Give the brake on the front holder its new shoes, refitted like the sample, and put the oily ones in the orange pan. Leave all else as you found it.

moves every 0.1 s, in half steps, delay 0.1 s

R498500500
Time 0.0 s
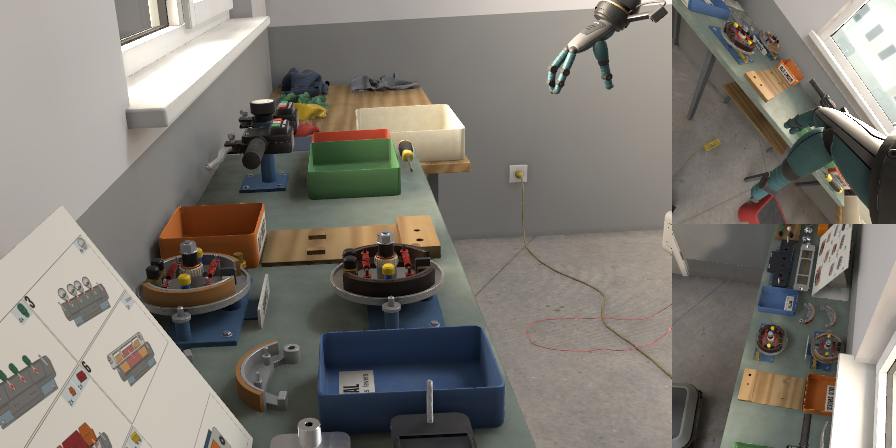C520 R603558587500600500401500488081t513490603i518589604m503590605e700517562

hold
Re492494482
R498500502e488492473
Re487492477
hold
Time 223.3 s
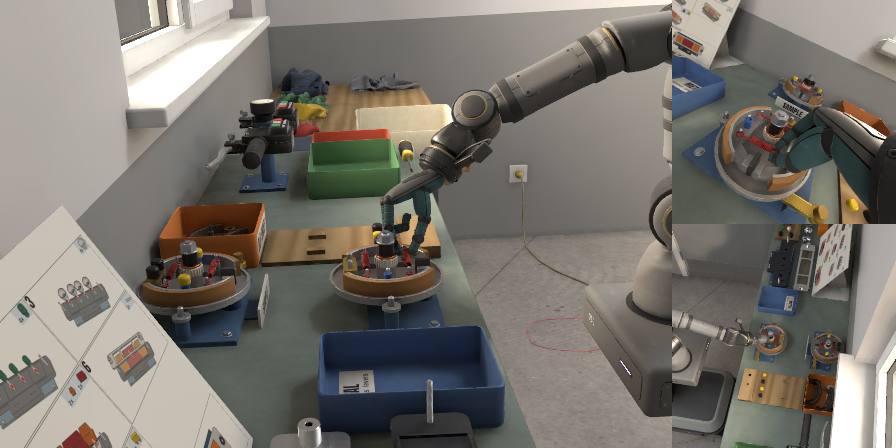C520 R515595495495591459400493497000t514530604i513549605m506537556e617530518

hold
hold
Rt500502500i500498500
Rt500501500i500499500
Rt500499500i500501500
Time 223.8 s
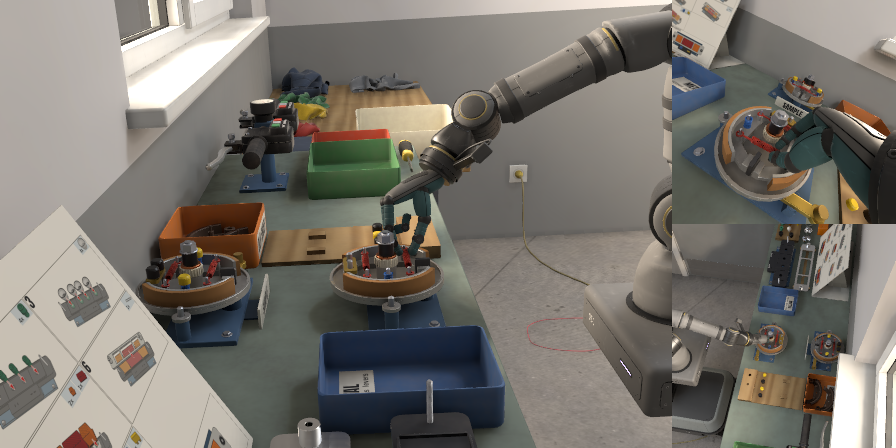C520 R515595495495591459400493497001t513530604i513549606m506537556e617530518

R498500500t500498500i500502500
Rt500497500i500503500
hold
Rm500500502
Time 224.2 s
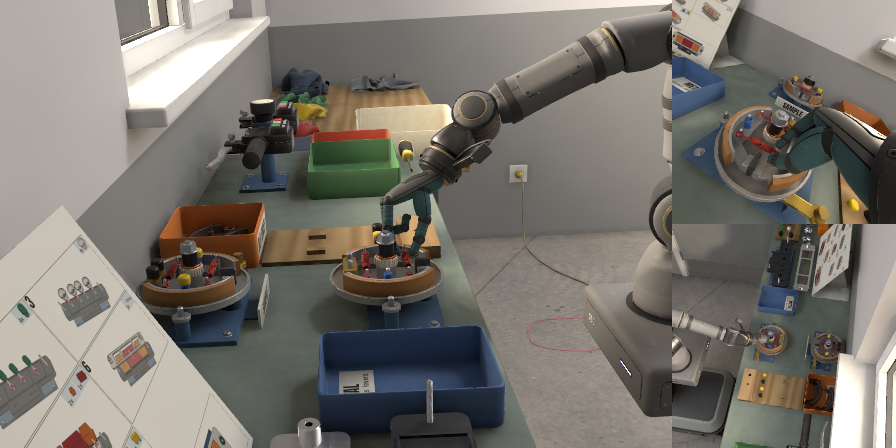C520 R515595495495591459400493497004t513527605i513551606m506537556e617530518

Rm500500504
R500490502m500500504
R500474502m500499503
R500458502m500500502
R500448502m500500502
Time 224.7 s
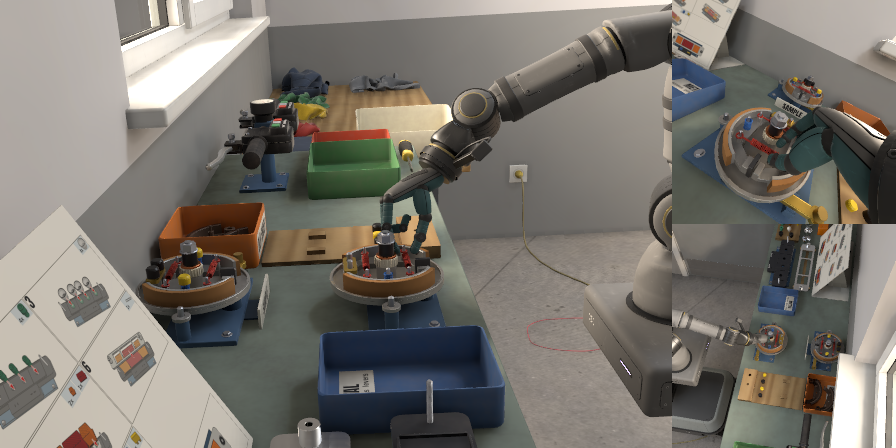C520 R515593495495591459400493497006t513526605i513552606m506536560e618530518

R500450502t499499500
R500460500
R500476500
hold
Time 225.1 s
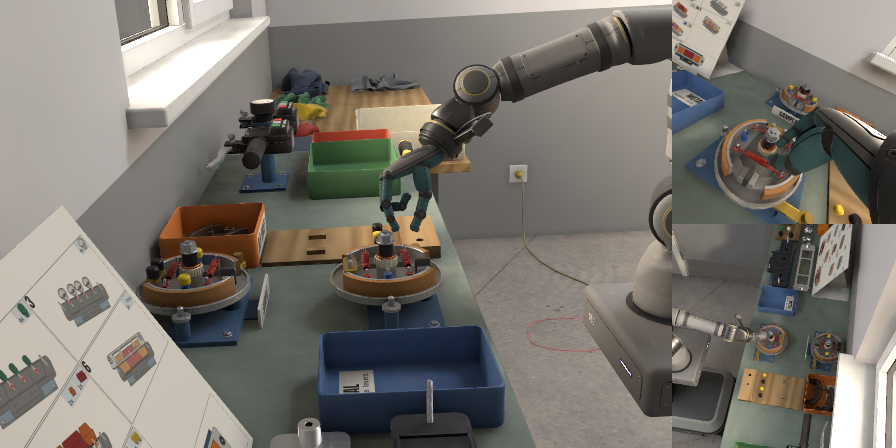C520 R515585495495591459400493497006t513526605i513552606m506536562e620530517

R498496502
R498498502
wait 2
Ri500501500
Rt500496501i500506501m499500504
Rt500486502i500518502m499503517
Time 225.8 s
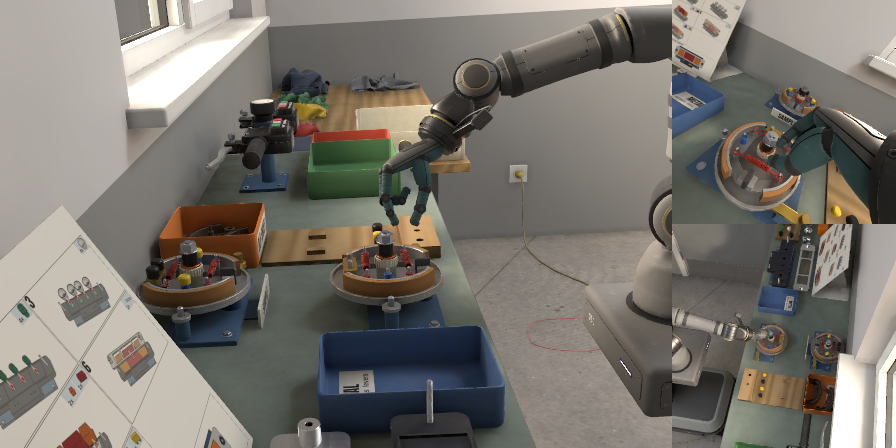C520 R515583495495591459400493497006t513525605i513553606m506536562e620530517

Rt500473501i502527501m498520536
Rt500469498i505529498m500547538
Rt500476497i505520497m501543526
Ri505511497m502535508
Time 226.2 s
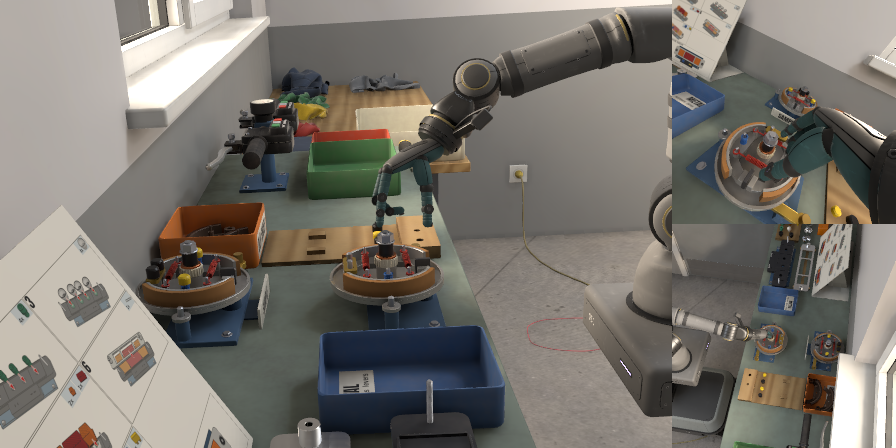C520 R515583495495591459400493497051t512503606i515579607m503553598e620530517

Rm501517500
hold
hold
hold
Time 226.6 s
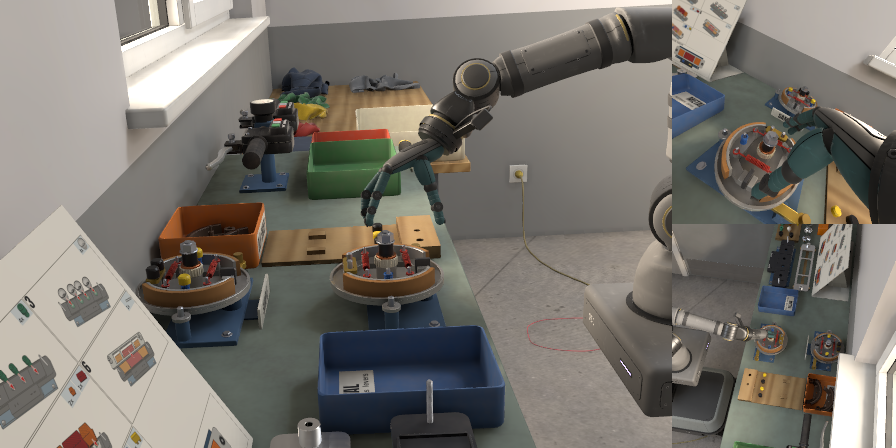C520 R515583495495591459400493497081t512490603i520589604m505588606e620530517

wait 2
R498496510502502500500t500510501i500492501m500495499
R498494520506502499500t500515501i500486501m500490499
R495496534509504498500t500515501i500486501m500489500
R494504548513506499500t500513500i500488500m500487500
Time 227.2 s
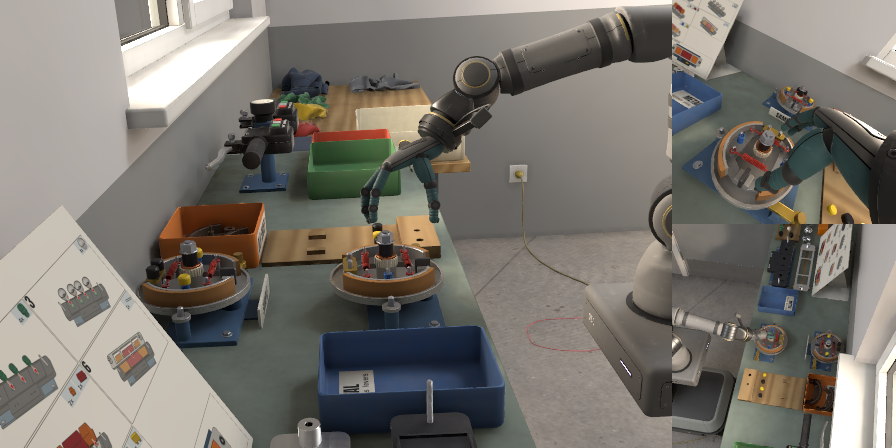C520 R515583497495592461400493498068t513500604i520579605m505582605e620530517

R491514561515510497500t500513500i500488500m500487500
R489520569519512498500t500513500i500488500m500488500
R488524575519512496500t500512500i500488500m500488500
R488526575519512496500t500504500i500495500m500488500
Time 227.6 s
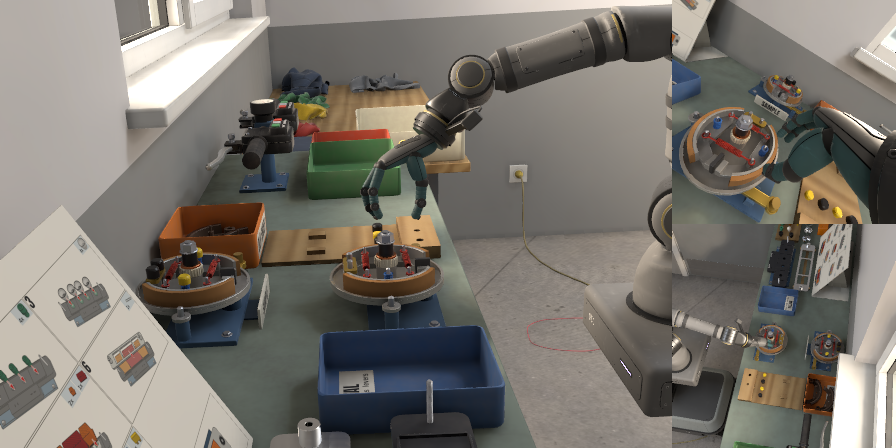C520 R513585507494595470400495503039t512515605i520565605m505568605e619530518

R489528577520512494500t500503500i500495500m500495500
R490530576520512494500t500503500i500497500m500495500
R490532576520512494500t500502500m500499500
R488534573520512494500t501507498i500496499m500497499
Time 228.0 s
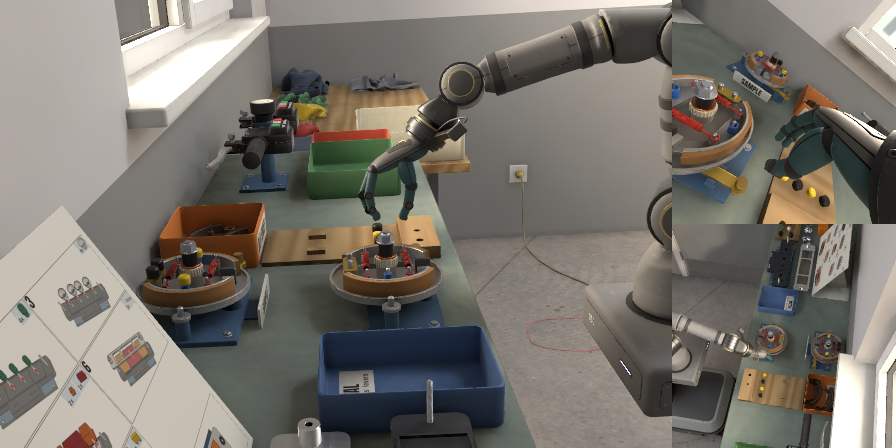C520 R511590521496598482401497510026t512520605i520558605m505559605e616530520

R488536571520512494500t500501500i500499500m500499500
R489536569520512494500t500504499i500498499m500498499
R491532561517510496500t500498501i500501501m500500501
R493530552513508497500i500501500
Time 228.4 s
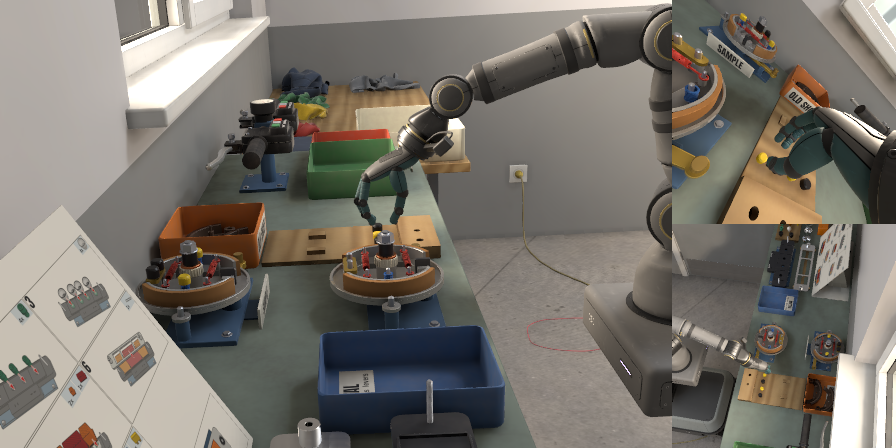C520 R509597533498600494401499517021t513523604i520556605m505557605e612531523

R494526538509506498500
R496522526507504497500
R497516516
R498512510
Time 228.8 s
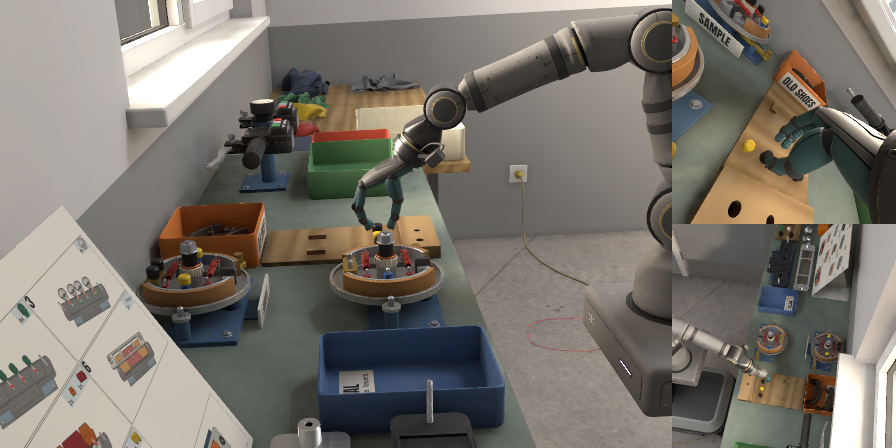C520 R508601540500600499402500520024t513521605i520557605m505558606e609532525

hold
hold
hold
R500500500
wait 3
R500514500502502500500
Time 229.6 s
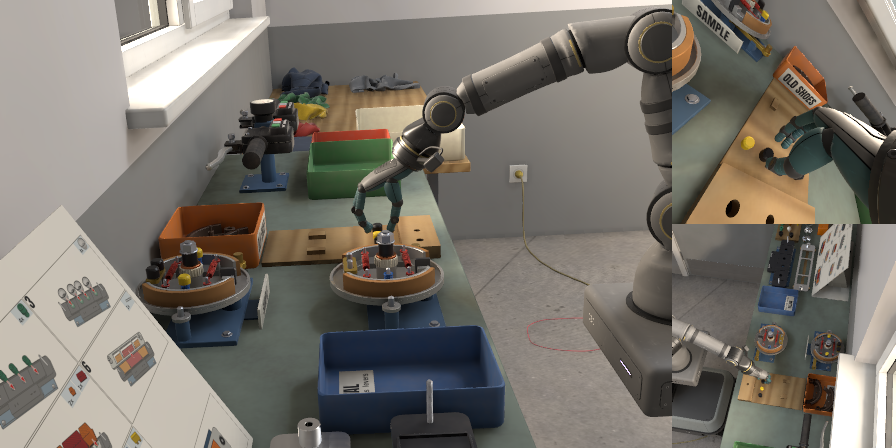C520 R508602541500600500402500520024t513521605i520557605m505558606e608532525

R500528500
R500534498
R498528498
R500518500
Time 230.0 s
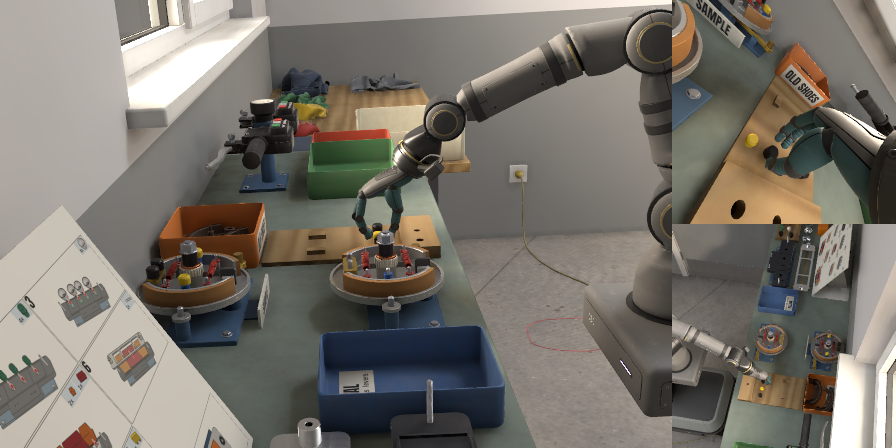C520 R508606541500600500402500521024t513521605i520557605m505558606e607532525

hold
hold
hold
Rt500504500i500498500m500497500
Rt500506500i500496501m500494500
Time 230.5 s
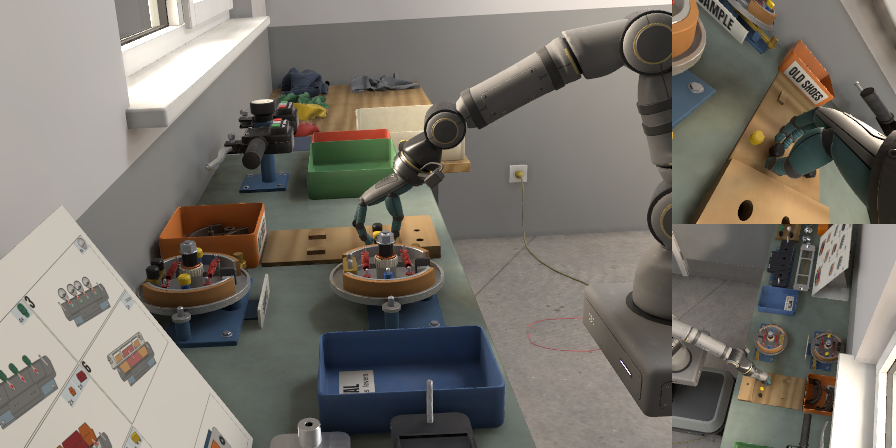C520 R508608541500600500402500521024t513521605i520557605m505557606e606532526

hold
Rt500505500i500495500m500494500
Rt500505500i500493500m500494500
Rt500500499i500493499m500499499
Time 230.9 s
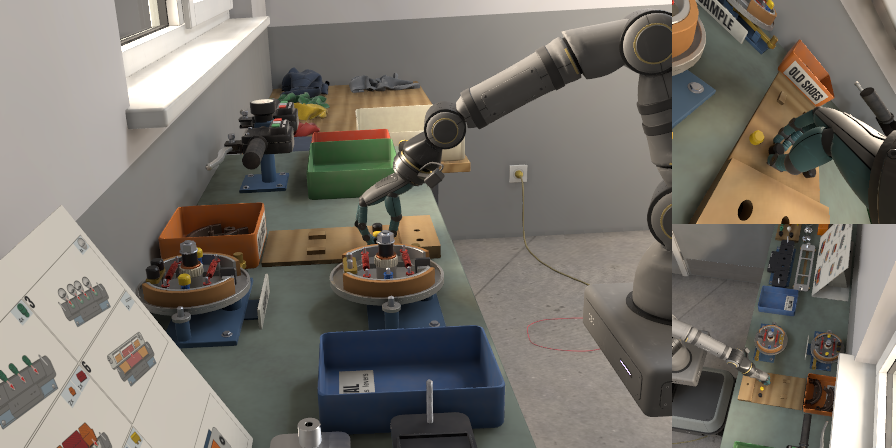C520 R508608541500600500402500521014t513526605i520553606m505552606e606532526

Rt500503499i500498499m500498499
Rt500508498i500498499m500496498
Rt501512497i499498499m500495498
Rt501510498
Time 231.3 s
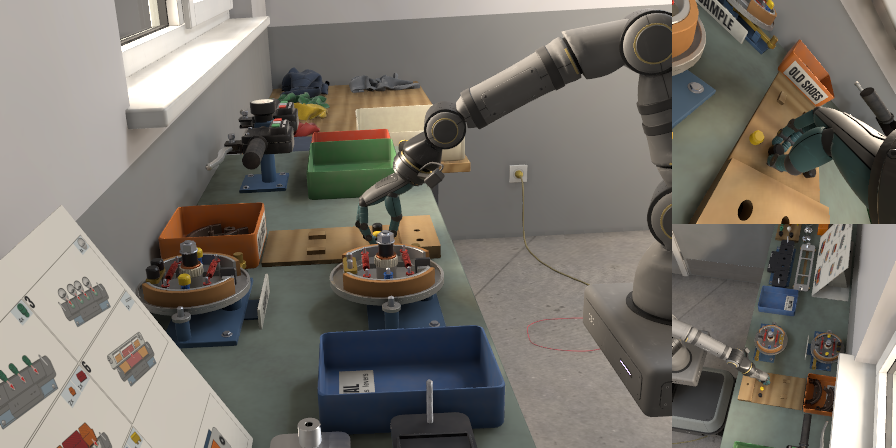C520 R508608541500600500402500521012t513526605i520550606m505551606e606532526

R498498500t501508498i499496499
R498490500
R499478496500502500500
R495464478500510500500t501508497
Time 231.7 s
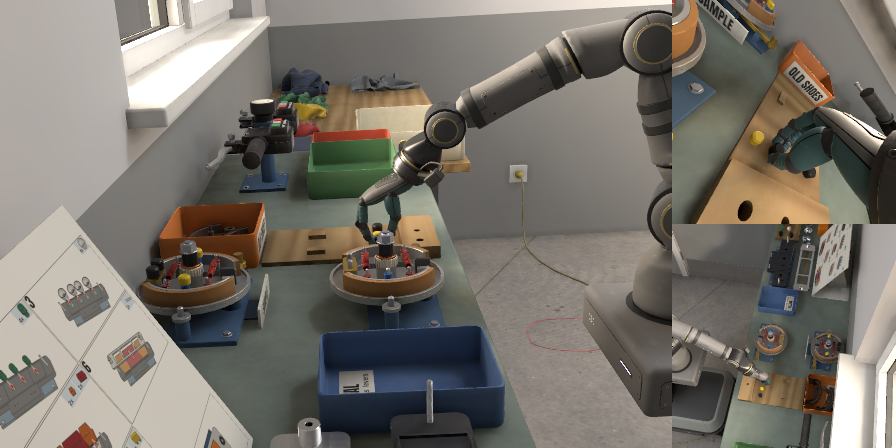C520 R508608540500600500402500521011t513528605i520551606m505550606e606532526

R488456454500520500500t501509497
R479454428500530500500i499495498
R475454410500538500500
R470456401502542500500
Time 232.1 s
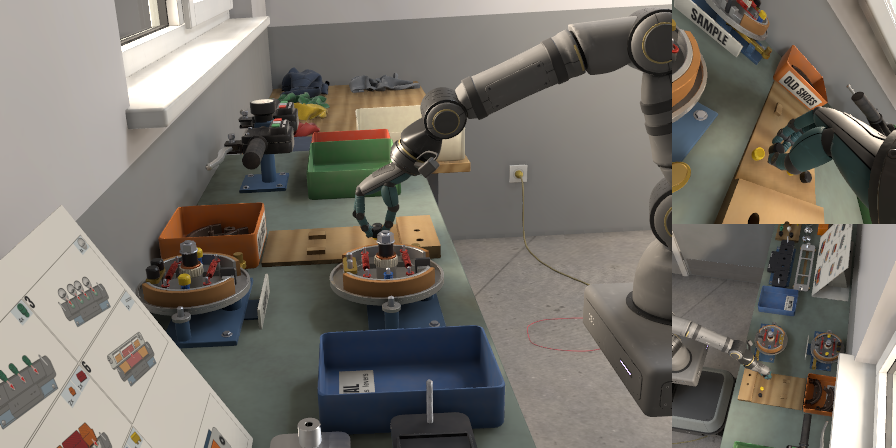C520 R506600532500600500406500533010t513528604i520550606m505550605e607532522

R471458399502544500500t501510497m500495498e458514487
R469462399500544500500i499495498
R471466399500544502500
R471470399500544502500
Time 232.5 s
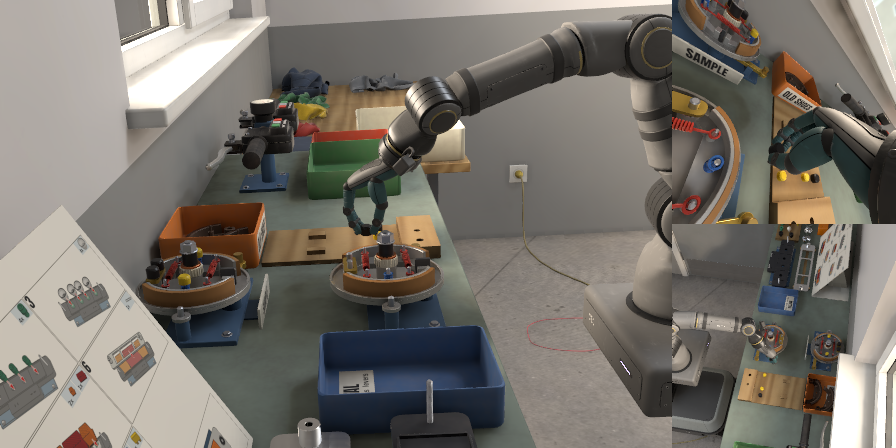C520 R502594516500600501416500553010t513528604i520550605m505550605e601534520

R472476404500542500500
R477484417500536500500
R482492435500528500500
R489500457500518500500
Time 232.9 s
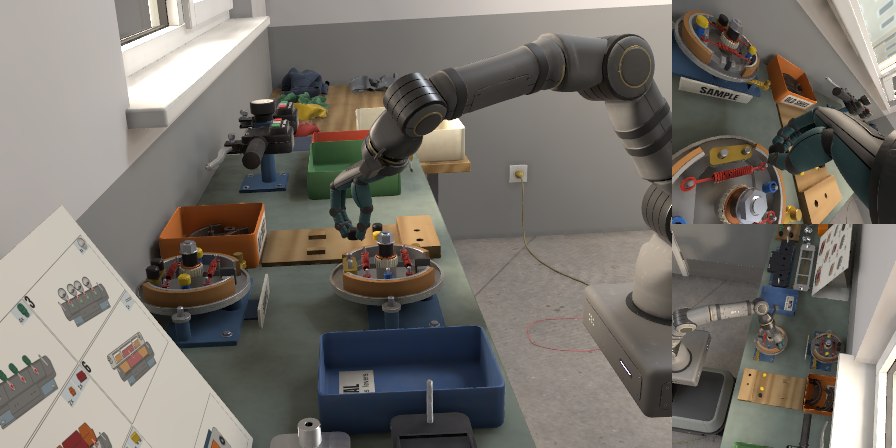C520 R497589499500600501432500573010t513528604i520550605m505550605e588540514

R493504474500512500500
R496506489
hold
R500500500
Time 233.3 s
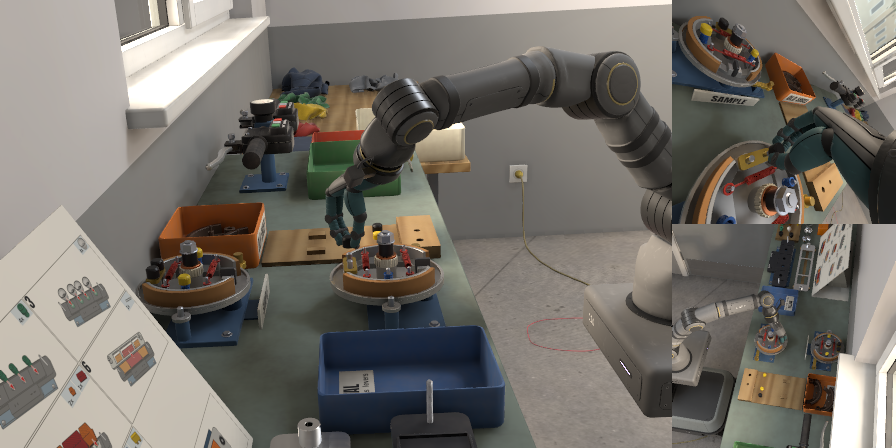C520 R495590493500600501439499579010t513528604i520550605m505550605e583545509

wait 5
R500500502
hold
hold
R500500502
R500502502
R500506502
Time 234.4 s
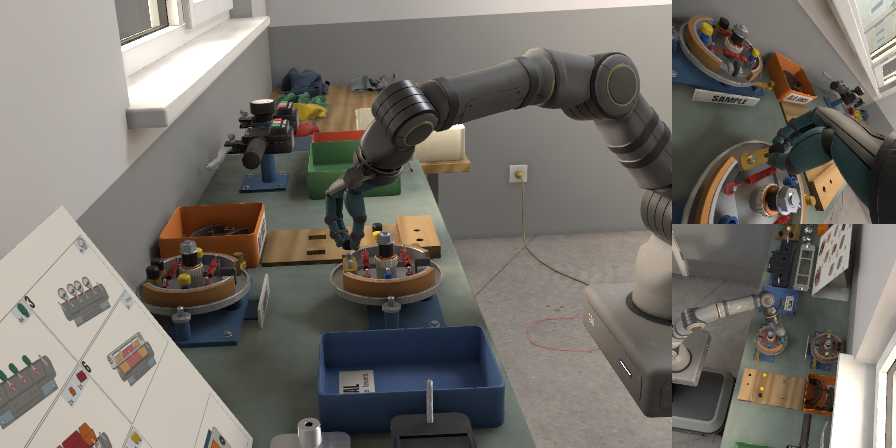C520 R495590493500600501439499579010t513528604i520550605m505550605e583545509

R499508504502498498500
R499508504t502511497
R500508502
R500510500
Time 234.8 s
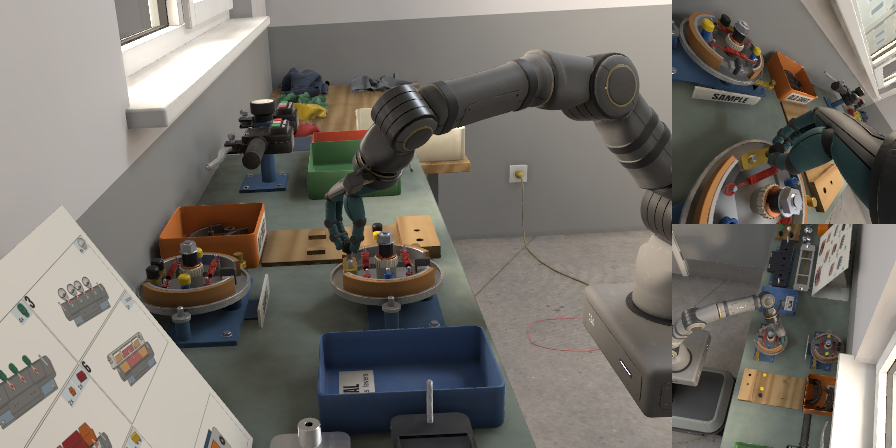C520 R495591493501600502438499578010t513528604i520550605m505550605e583545509

R500510500
R500510502
R500510502
R500508502
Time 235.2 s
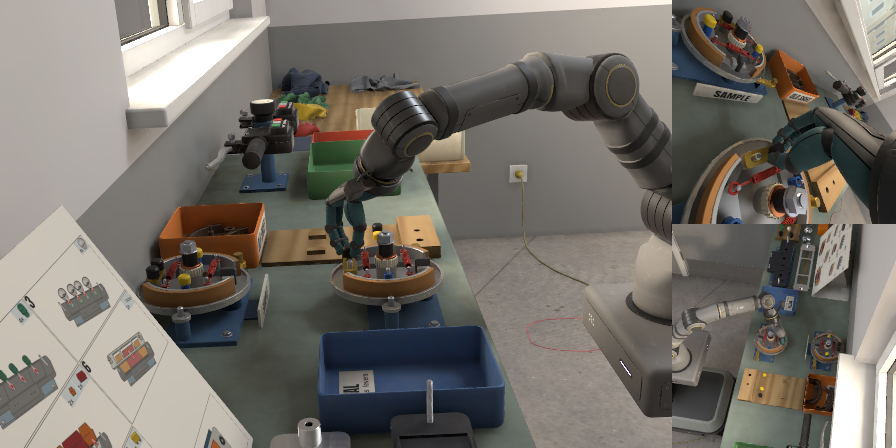C520 R495593493501600503438499578010t513528605i520551605m505550605e583545509

hold
hold
R500500502
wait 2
Rt501505499i499497499m500497499
